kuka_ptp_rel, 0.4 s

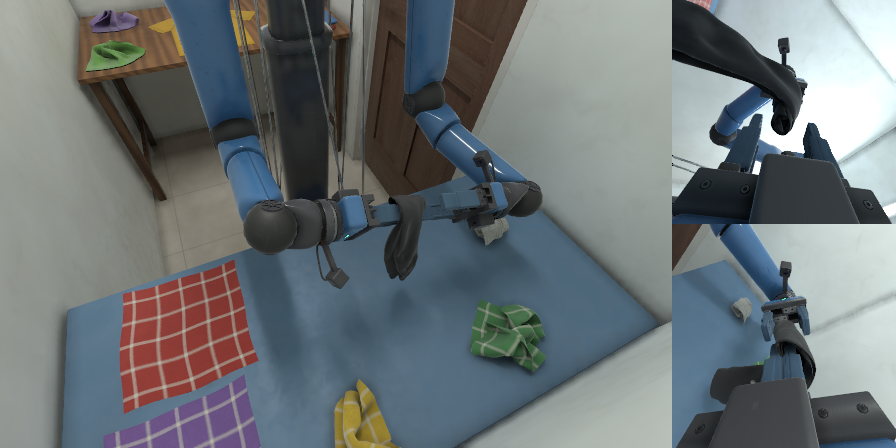R joints -1 2 106 76 -92 -137, 450 9 1013, 2 97 -25, 42 21 88, 5. L joints 13 5 81 103 -104 25, 449 82 1000, -2 -97 24, 43 21 88, 52. Torso joints 699. Base. Camera 736 -228 1444, -56 23 -79, 36 93 2

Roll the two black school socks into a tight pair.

R: GRIP(1.5)
L: PTP_REL {A1 -4.79, A2 -1.81, A3 4.33, A4 0.35, A5 5.18, A6 1.30}
L: GRIP(42.5)
